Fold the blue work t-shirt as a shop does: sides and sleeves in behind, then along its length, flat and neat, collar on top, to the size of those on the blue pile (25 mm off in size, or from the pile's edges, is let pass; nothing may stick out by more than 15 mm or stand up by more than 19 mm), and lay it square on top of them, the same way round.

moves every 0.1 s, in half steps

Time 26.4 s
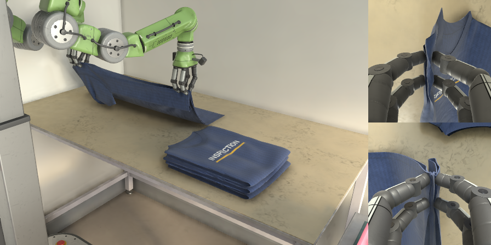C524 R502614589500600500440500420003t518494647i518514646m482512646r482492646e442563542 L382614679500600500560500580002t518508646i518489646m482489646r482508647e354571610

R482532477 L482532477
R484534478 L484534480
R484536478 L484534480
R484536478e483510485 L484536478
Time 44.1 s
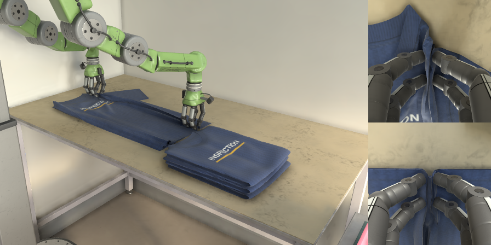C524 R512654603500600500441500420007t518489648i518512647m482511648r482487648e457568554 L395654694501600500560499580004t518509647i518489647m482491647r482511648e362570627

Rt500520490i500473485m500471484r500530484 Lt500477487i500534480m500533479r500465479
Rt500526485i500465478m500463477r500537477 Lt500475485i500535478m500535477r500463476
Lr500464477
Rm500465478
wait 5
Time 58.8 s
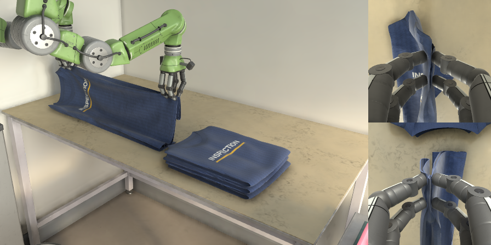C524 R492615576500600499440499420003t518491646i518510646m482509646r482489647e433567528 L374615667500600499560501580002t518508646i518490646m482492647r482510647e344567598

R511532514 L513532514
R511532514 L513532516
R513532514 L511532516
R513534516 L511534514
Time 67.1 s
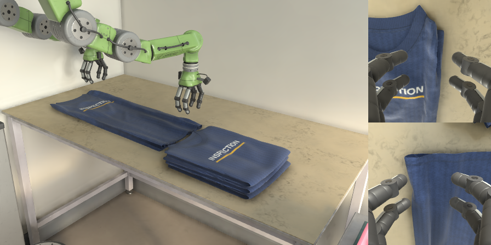C524 R507635601500600499440499420055t518464647i518535647m482536647r482465647e451564549 L396635692500600500560499580055t518535646i518464646m482464647r482536646e359563623

R491498495 L481498483500496500500 B507506493
R489498496500496500500 L479498483500496500500 B508507492
R489498494 L476500480500496500500 B509508491
R489498494500496498500 L476498478500496500500 B510508490
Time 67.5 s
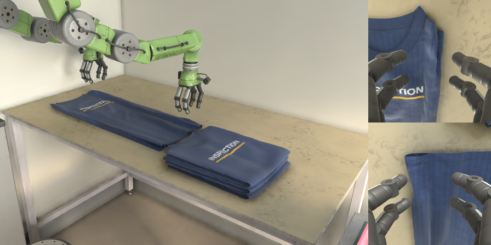C524 R507635602500600500440499420055t518464647i518535647m482536647r482465647e449565551 L395635692501600501560499580055t518535646i518464646m482464647r482536646e358567624

R489498494500496500500 L476498478500496502500 B510508489
R489498494500496500500 L475498476498496502500 B511509489
R488500492500494500500 L475500474498496500500 B511510489
R486500492500494500500 L473500474500494500500 B512510488
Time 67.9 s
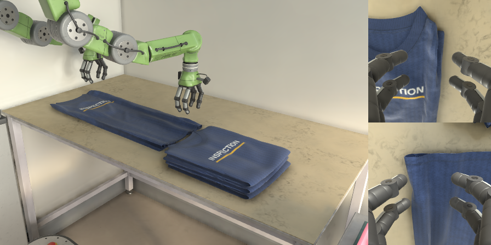C524 R507635602500600499440499420055t518464647i518535647m482536647r482465647e448567552 L395635692500600500560500580055t518535646i518464646m482464647r482536646e357570624

R486498492500496500500 L471500473500494500500 B512510487
R486498492500496500500 L469498473500496500500 B513511487
R486498492500494500500 L469498473500496500500 B513511488
R487498494500494500500 L471500473500494500500 B513511487
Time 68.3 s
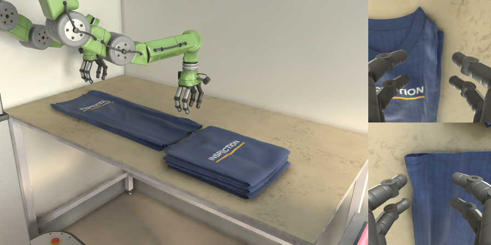C524 R507635602500600499440500420055t518464647i518535647m482536647r482465647e446568555 L395634692500600501560499580055t518535646i518464646m482464647r482536646e355573625

R489500494500494500500 L471500471498494500500 B513511487
R488498492500494500500 L471500471498494500500 B513511487
R486498490 L471498473500494500500 B513510487
R486500492500496500500 L471500473 B512510487
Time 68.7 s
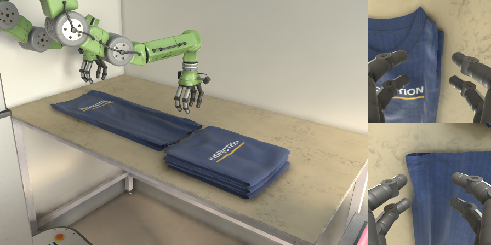C524 R507635602500600499440499420055t518464647i518535647m482536647r482465647e444569557 L395635692500600500559499581055t518535646i518464646m482464647r482536646e354576626

R488498492502494500500 L473498472500496500500 B512511488
R486498492500494500500 L473498472498494500500 B512511488
R487498494500496500500 L474498476500494500500 B512510488
R489500496500496500500 L474502478500496502500 B511509489
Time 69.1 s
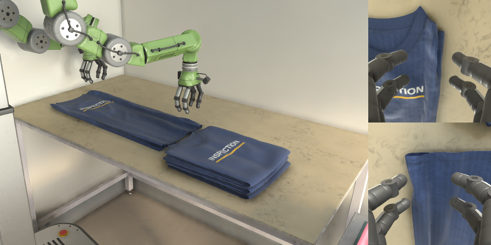C524 R507635602500600500440500420055t518464647i518535647m482536647r482465647e443570559 L395634692501600501559499581055t518535646i518464646m482464647r482536646e353577627

R491500493500496500500 L476500478500496502500 B510508490
R490500492500496500500 L478498477500496500500 B510508490
R490498492500496500500 L478498477500496500500 B509508490
R491498493500496500500 L480500479 B508507491
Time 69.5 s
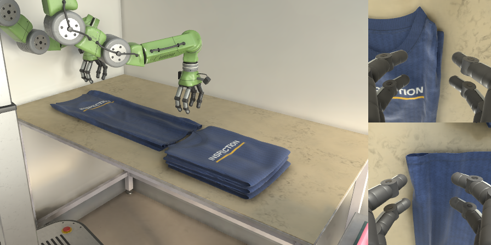C524 R507635602500600500440500420055t518464647i518535647m482536647r482465647e442571561 L395635692500600501559499581055t518535646i518464646m482464647r482536646e352578627

R491498495 L481500483498498500500 B508506492
R491498495500498500500 L483498485498496500500 B507506493
L488498488 B506506494
R495500497500498500500 L488500488500498500500 B505504495
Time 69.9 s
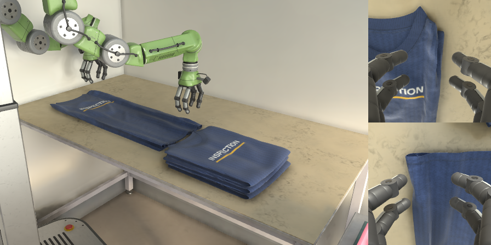C524 R507635602500600500440500420055t518464647i518535647m482536647r482465647e441572563 L395635692500600500559500580055t518535646i518464646m482464647r482536646e352578628

R493498495500498500500 L488500490 B504503496
R495498495500498500500 L492498491 B503503497
R497498496 L495498493
B501501499
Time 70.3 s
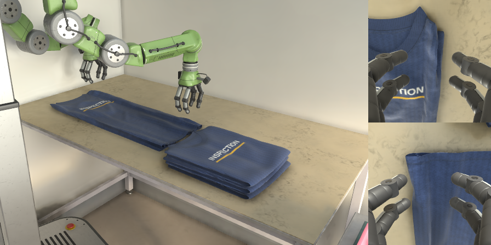C524 R507635602500600500440500420055t518464647i518535647m482536647r482465647e440572563 L395635692500600500560500580055t518535646i518464646m482464647r482536646e351579628

hold
hold
hold
R489498496500504500500 L505498495500504500500
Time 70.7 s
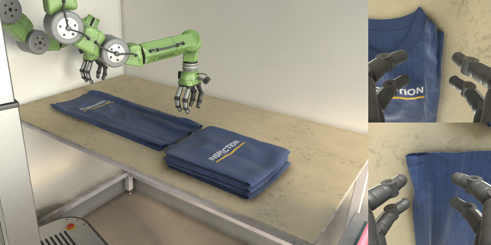C524 R507635602500600500440500420055t518464647i518535647m482536647r482465647e441572563 L395635692500600500560500580055t518535646i518464646m482464647r482536646e352579629

R478496492500510500500 L512496490500510500500
R464494490500516500500 L520494484500516500500
R453494488500522500500 L525494479500522500500
R445494487500526500500 L532494474500526500500
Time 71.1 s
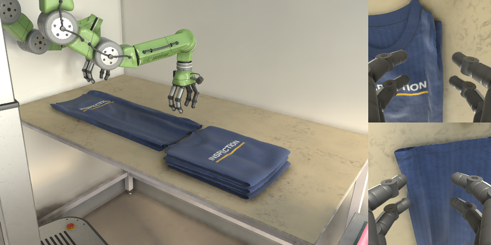C524 R501634600500600500431500427055t518464647i518535647m482536647r482465647e434574560 L400634689500600500569500573055t518535646i518464646m482464647r482536646e352578629

R437494487500528500500 L538494471500530498500
R435494487500530500500 L540494471500532498500
R437496489500532502500 L540494471500532500500
R436498493500532502500 L539496469500530500500
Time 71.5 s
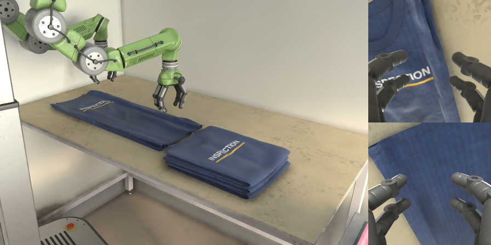C524 R489633598501600500418501442055t518464647i518535647m482536647r482465647e423577554 L407633684500600500582500557055t518535646i518464646m482464647r482536646e354577629

R436498493500530502500 L537498469500530498500
R436498495500530502500 L538498471500532498500
R438498496500530500500 L538496471500532500500
R439500498500530500500 L537496469500530500500
